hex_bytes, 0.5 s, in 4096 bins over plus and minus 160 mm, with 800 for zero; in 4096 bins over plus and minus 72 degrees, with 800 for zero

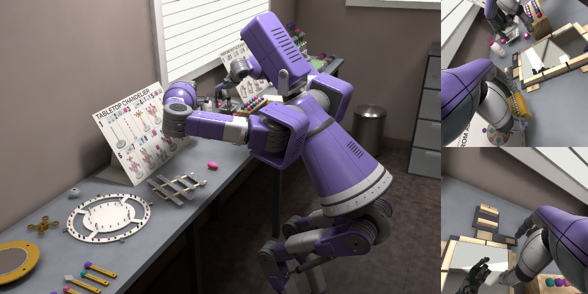R -10 706 1837, 0 100 1, -64 0 77, 46, tips 15 5 125, 15 89 125, 6 44 74, -10 40 66. L -122 719 1669, -6 100 5, -20 4 -98, 40, tips 15 -18 124, 23 -72 126, 7 -73 126, -10 -43 56. Base. Camera 827, -1 45 89, 100 3 0

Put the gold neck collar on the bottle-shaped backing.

5E858471E7F880645183B80080080080080080080080080080080080080C26795D8227D0911BD6800800800800800800800800800800800800800800800
